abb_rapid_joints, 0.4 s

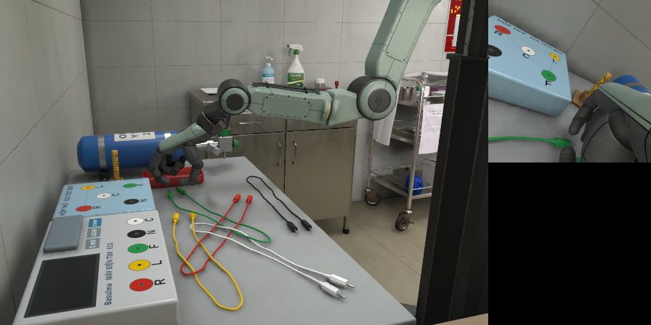R joints -1 13 85 -11 -58 20, 697 -3 29, 9 1 -100, 96 -27 9, 9, tips 22 36 129, 24 76 131, 8 52 90, -13 48 79. Torso joints 707. Base. Camera 679 1000 385, -15 -95 -29, -99 15 0
MoveAbsJ [-1.1,13.2,85.1,-11.4,-57.6,19.7], vmax, fine, tool0;
g_MoveTo 9.3;
Set_thumb [22.3,35.9,128.5];
Set_index [23.8,76.2,130.8];
Set_middle [8.0,52.5,89.8];
Set_ring [-13.1,48.1,79.2];
Set_torso [707.2];
Set_base [0.0,0.0,0.0];

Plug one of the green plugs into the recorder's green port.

MoveAbsJ [-0.9,15.3,79.0,-13.2,-54.0,22.5], vmax, fine, tool0;
g_MoveTo 9.1;
Set_thumb [22.4,35.7,128.6];
Set_index [23.9,76.4,130.6];
Set_middle [8.0,52.5,89.9];
